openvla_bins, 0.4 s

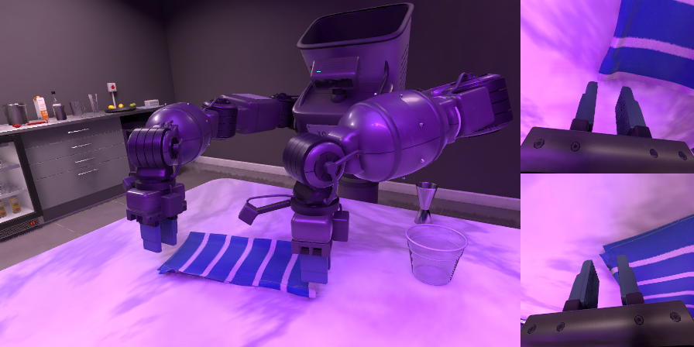R -186 125 605, 1 98 19, 52 -17 84, 26. L 87 146 505, 7 95 30, 30 -31 90, 26. Camera 348, -6 -95 -30

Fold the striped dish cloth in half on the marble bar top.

131 137 125 128 129 128 72 124 133 127 128 128 128 72
